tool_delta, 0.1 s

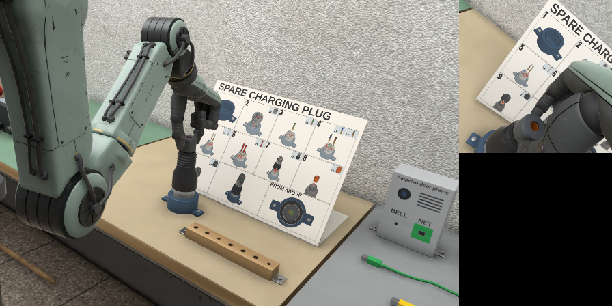R -51 330 914, 0 100 0, 57 0 82, 22, tips 19 27 149, 21 83 150, 8 54 84, -13 51 74. Camera 504, 4 36 93, 99 -12 0

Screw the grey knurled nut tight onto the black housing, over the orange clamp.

R500500500500500500501t489500500i511499500m500500499r500500499
